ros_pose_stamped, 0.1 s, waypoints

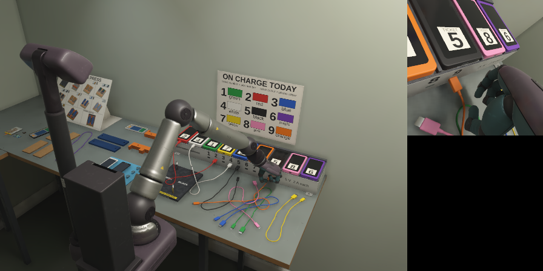R 608 -276 854, 0 0 -100, 57 -82 0, 6, tips 17 32 107, 18 62 108, 7 44 74, -10 40 66, -21 39 59. Base. Camera -618 -636 1802, 76 43 -49, 49 -87 0
pose: {position: {x: 0.6082, y: -0.2757, z: 0.8540}, orientation: {x: -0.954, y: -0.301, z: 0.001, w: 0.002}}
gripper: {position: 0.0058}
thumb: {thumb_x: 0.0172, thumb_y: 0.0322, thumb_z: 0.1066}
index: {index_x: 0.0178, index_y: 0.0624, index_z: 0.1080}
middle: {middle_x: 0.0066, middle_y: 0.0438, middle_z: 0.0743}
ring: {ring_x: -0.0099, ring_y: 0.0398, ring_z: 0.0656}
little: {little_x: -0.0215, little_y: 0.0392, little_z: 0.0591}
base: {forward: 0.0000, left: 0.0000, turn_left: 0.000}

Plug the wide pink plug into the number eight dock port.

pose: {position: {x: 0.6092, y: -0.2781, z: 0.8536}, orientation: {x: -0.956, y: -0.295, z: 0.000, w: 0.001}}
gripper: {position: 0.0063}
thumb: {thumb_x: 0.0173, thumb_y: 0.0317, thumb_z: 0.1072}
index: {index_x: 0.0173, index_y: 0.0624, index_z: 0.1083}
middle: {middle_x: 0.0065, middle_y: 0.0435, middle_z: 0.0739}
little: {little_x: -0.0209, little_y: 0.0391, little_z: 0.0579}
base: {forward: 0.0000, left: -0.0001, turn_left: 0.000}
